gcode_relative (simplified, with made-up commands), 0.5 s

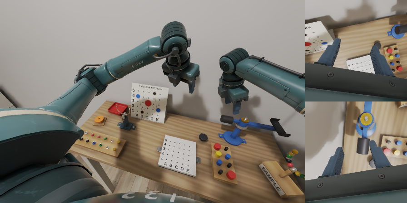R 595 -26 189, 24 -30 -92, -82 -56 -3, 53. L 501 164 268, 49 -7 -87, -15 -99 -1, 62. Base. Head 33 39. Camera 101 47 516, 65 42 -63, 55 -84 0

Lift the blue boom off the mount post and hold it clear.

T1 G91 G1 X6.7 Y-59.5 Z-6.4 A-7.0 B-2.8 C4.2 S52.6
